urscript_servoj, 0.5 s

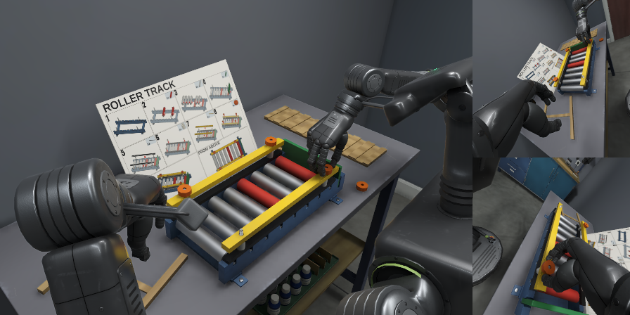R joints 122 58 -86 122 120 -66 -17, 389 -124 124, -1 0 -100, 14 99 0, 30, tips 15 24 125, 24 68 126, 7 69 125, -10 40 66, -21 39 60. L joints 141 87 -75 97 126 -99 -20, 360 400 281, 11 -13 -99, -63 76 -17, 38, tips 15 -20 124, 24 -73 125, 6 -73 125, -10 -40 66, -22 -39 60. Torso joints 143. Base. Camera -3 609 693, 57 -60 -56, -71 -70 2
servoj([2.1329, 1.0182, -1.4969, 2.1290, 2.0985, -1.1604, -0.2943]) # right
rq_move(176) # right
set_thumb([0.015, 0.024, 0.125]) # right
set_index([0.024, 0.068, 0.126]) # right
set_middle([0.007, 0.069, 0.125]) # right
set_ring([-0.010, 0.040, 0.066]) # right
set_little([-0.021, 0.039, 0.060]) # right
servoj([2.4542, 1.5102, -1.3036, 1.6974, 2.2059, -1.7300, -0.3531]) # left
rq_move(153) # left
set_thumb([0.015, -0.020, 0.124]) # left
set_index([0.024, -0.073, 0.125]) # left
set_middle([0.006, -0.073, 0.125]) # left
set_ring([-0.010, -0.040, 0.066]) # left
set_little([-0.022, -0.039, 0.060]) # left
set_torso([0.143])
set_base([0.000, 0.000, 0.0000])

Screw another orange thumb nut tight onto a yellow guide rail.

servoj([2.0816, 0.9846, -1.4570, 2.0675, 2.1810, -1.2234, -0.4948]) # right
rq_move(230) # right
set_thumb([0.016, 0.043, 0.119]) # right
set_index([0.022, 0.058, 0.123]) # right
set_middle([0.006, 0.060, 0.123]) # right
set_ring([-0.010, 0.040, 0.063]) # right
set_little([-0.021, 0.039, 0.057]) # right
set_thumb([0.016, -0.020, 0.124]) # left
set_little([-0.021, -0.039, 0.060]) # left
set_base([0.000, 0.000, 0.0004])
